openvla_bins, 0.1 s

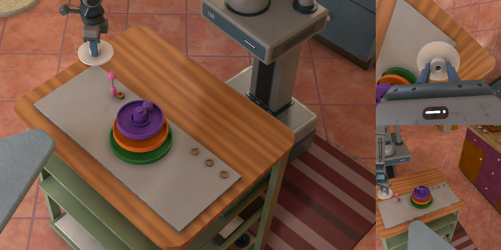R -296 -248 2011, -3 63 77, 5 -77 64, 39. Camera 1577, 3 -63 -77

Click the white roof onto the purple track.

138 138 115 128 125 123 66
